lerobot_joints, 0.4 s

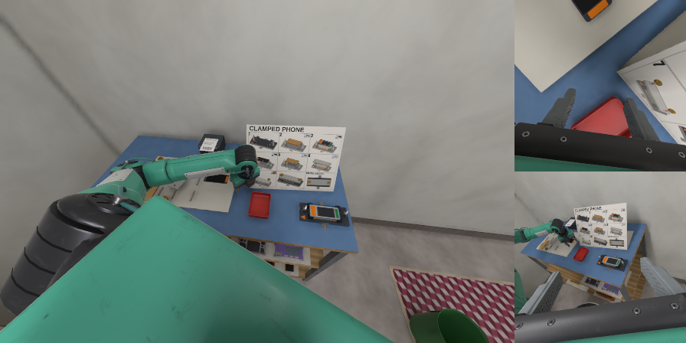R joints -1 63 51 123 -55 90 -11, 380 -405 1373, 44 78 -45, 81 -56 -18, 110. L joints 31 52 -49 121 -132 101 118, 463 300 947, 9 15 -98, 91 -42 2, 68. Torso joints 773. Base. Head 30 50. Camera 121 37 1560, 55 32 -77, 50 -87 0
{"right_j1.pos": -0.8, "right_j2.pos": 62.5, "right_j3.pos": 51.5, "right_j4.pos": 122.6, "right_j5.pos": -54.7, "right_j6.pos": 90.1, "right_j7.pos": -10.9, "right_grip.pos": 100, "left_j1.pos": 30.6, "left_j2.pos": 52.3, "left_j3.pos": -48.7, "left_j4.pos": 121.1, "left_j5.pos": -132.4, "left_j6.pos": 100.8, "left_j7.pos": 117.7, "left_grip.pos": 62, "t1.pos": 773.0, "forward.pos": 0.0, "left.pos": 0.0, "turn_left.pos": 0.0, "pan.pos": 30.0, "tilt.pos": 50.0}

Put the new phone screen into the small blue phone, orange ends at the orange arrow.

{"right_j1.pos": -0.7, "right_j2.pos": 62.6, "right_j3.pos": 51.4, "right_j4.pos": 122.6, "right_j5.pos": -54.7, "right_j6.pos": 90.0, "right_j7.pos": -10.8, "right_grip.pos": 100, "left_j1.pos": 23.8, "left_j2.pos": 59.6, "left_j3.pos": -37.4, "left_j4.pos": 114.7, "left_j5.pos": -122.5, "left_j6.pos": 95.2, "left_j7.pos": 133.0, "left_grip.pos": 62, "t1.pos": 772.8, "forward.pos": 0.0, "left.pos": 0.0, "turn_left.pos": 0.0, "pan.pos": 30.0, "tilt.pos": 50.0}
